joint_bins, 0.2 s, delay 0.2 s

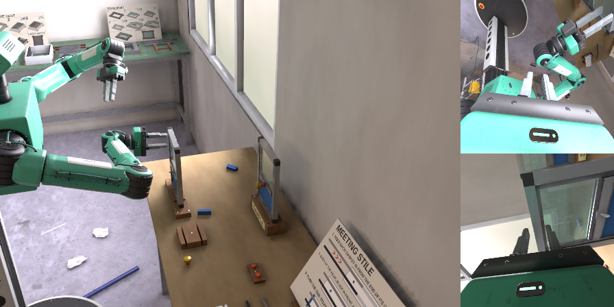R joints 71 3 -98 104 -15 -103 5, 598 108 296, 100 -2 -9, -9 -1 -100, 34. L joints 78 66 -52 121 130 -91 105, 408 225 456, -21 -57 -79, 70 -65 28, 20. Torso joints 777. Base. Camera 388 -1675 1253, 23 84 -50, 96 -27 -1

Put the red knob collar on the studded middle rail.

126 136 144 136 150 143 124 79 115 126 128 119 107 122 63 47 128 128 128 128
